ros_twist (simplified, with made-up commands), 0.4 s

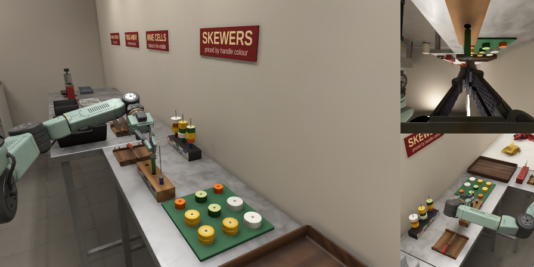R 654 202 140, -6 -91 -41, 100 -6 0, 2. Camera 359 -573 489, 50 79 -35, 84 -54 0

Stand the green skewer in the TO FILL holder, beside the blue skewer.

twist: {linear: {x: 0.000, y: 0.001, z: -0.024}, angular: {x: 0.00, y: 0.00, z: 0.00}}
gripper: {position: 0.000}
